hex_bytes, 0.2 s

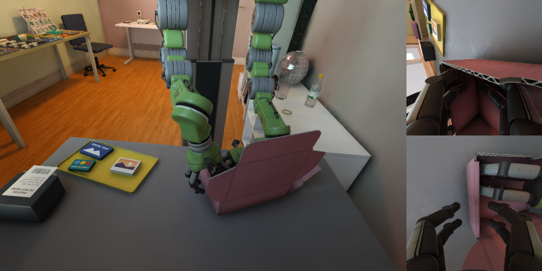R 49 458 420, 24 97 8, 91 -26 32, 50, tips 18 -33 147, 18 33 146, -18 33 147, -18 -33 147. L 67 512 488, -76 64 -16, 63 77 11, 23, tips 18 19 147, 18 -20 147, -18 -19 146, -18 18 147. Base. Camera 541, 3 57 82, 100 -6 0

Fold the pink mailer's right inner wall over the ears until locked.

7FE7A67859757FE800999800800800800800800800800800800800800800800800800800800D10800800800800800800800800800800800800800800800
